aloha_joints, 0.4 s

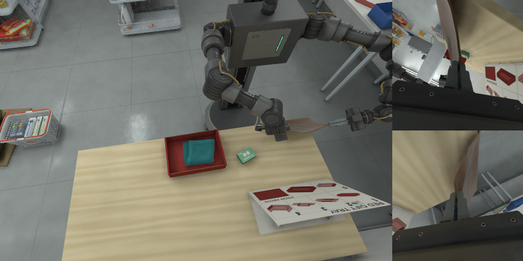R joints 101 12 -106 78 -50 37 81, 551 19 155, -24 52 -82, -96 -3 26, 3. L joints 99 56 -119 85 -27 59 65, 540 289 147, -10 -87 -48, 96 3 -26, 3. Torso joints 682. Base. Camera 921 -436 995, -45 3 -89, 12 99 -2
[1.722, 0.971, -2.083, 1.478, -0.479, 1.037, 1.141, 0.03, 1.760, 0.207, -1.853, 1.362, -0.870, 0.653, 1.416, 0.03, 0.682, 0.000, 0.000, 0.000]

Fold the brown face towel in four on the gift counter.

[1.679, 0.914, -2.079, 1.374, -0.472, 1.089, 1.146, 0.03, 1.740, 0.153, -1.899, 1.224, -0.873, 0.737, 1.358, 0.03, 0.682, 0.000, 0.000, 0.000]
